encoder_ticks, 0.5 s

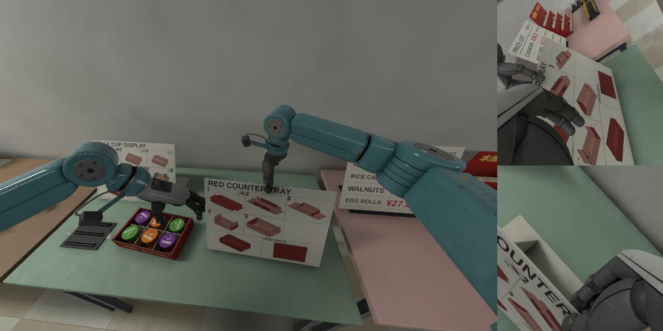R joints 84 24 -79 82 79 -96 66, 476 -104 1088, -56 9 -82, 81 -13 -57, 0, tips 16 39 124, 21 52 124, 5 51 125. L joints 67 55 -63 120 92 -67 -21, 381 144 1103, 0 1 -100, -17 99 1, 72, tips 15 -3 124, 21 -91 126, 4 -90 125. Torso joints 420. Base. Camera 120 -8 1487, 77 -7 -64, -9 -100 0
3005,2324,1152,2986,2945,960,2798,0,16,39,124,21,52,124,5,51,125,2808,2673,1336,3416,3097,1282,1813,72,15,-3,124,21,-91,126,4,-90,125,420,0,0,2048

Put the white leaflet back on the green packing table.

3010,2236,1147,2956,2940,955,2857,0,18,68,110,20,35,116,5,42,120,2807,2673,1335,3416,3096,1283,1813,72,15,-3,124,21,-91,126,4,-90,125,421,0,0,2048
